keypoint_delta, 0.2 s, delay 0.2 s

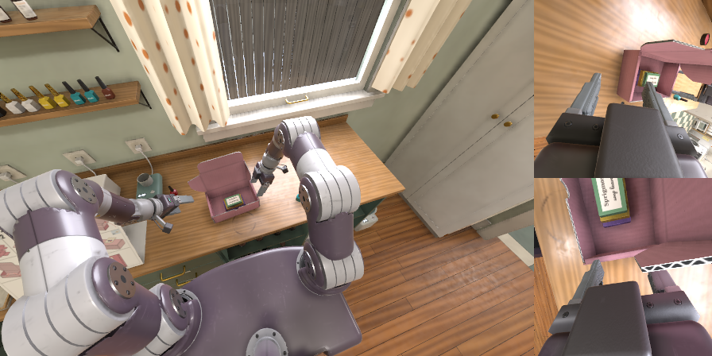R -46 737 475, -35 92 -15, -38 0 92, 70. L -335 677 353, 33 79 51, 78 -53 32, 69. Base. Camera 812, 0 81 58, 100 0 0

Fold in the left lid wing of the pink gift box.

R498508499506500495502501503 L486507530437522502545450547 B500500500
